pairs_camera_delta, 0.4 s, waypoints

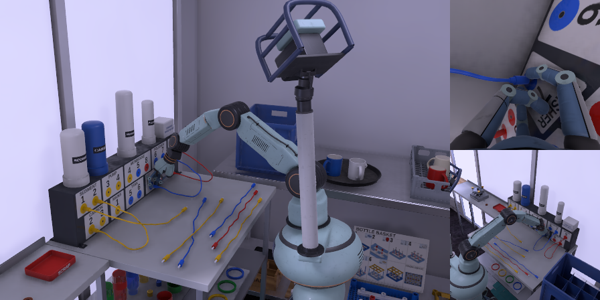R -332 164 2102, -52 77 37, -75 -62 25, 30, tips 0 28 101, 19 -1 140, -22 3 141. Base. Camera 889, 2 -94 -33

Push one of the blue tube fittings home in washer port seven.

position x=+0 y=+1 z=+0 rotation rx=-0.1 ry=+0.0 rz=+0.0 grip=+21 thumb thumb_x=+0 thumb_y=+0 thumb_z=+0 index index_x=+23 index_y=+18 index_z=+7 middle middle_x=-6 middle_y=+3 middle_z=+1 | base forward=+0 left=+0 turn_left=+0.0
